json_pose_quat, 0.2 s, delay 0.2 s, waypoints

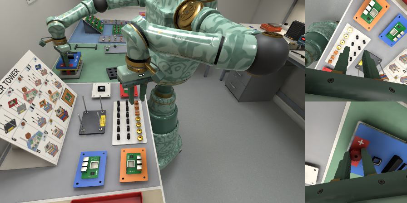R 568 -193 966, -1 0 -100, 46 -89 0, 22. L 292 391 1125, 0 -1 -100, 98 19 0, 28. Base. Camera 407 806 1488, -29 -70 -65, -95 31 9
{"right": {"position": [0.568, -0.193, 0.966], "rotation": [0.001, 0.972, 0.234, -0.004], "gripper": 0.022}, "left": {"position": [0.292, 0.391, 1.125], "rotation": [0.001, 0.635, 0.772, -0.003], "gripper": 0.028}, "base": [0.000, 0.000, 0.000]}

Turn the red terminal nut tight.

{"right": {"position": [0.568, -0.193, 0.967], "rotation": [0.005, 1.000, -0.010, -0.001], "gripper": 0.017}, "left": {"position": [0.293, 0.391, 1.124], "rotation": [0.004, 0.636, 0.772, -0.007]}, "base": [0.000, 0.000, -0.001]}
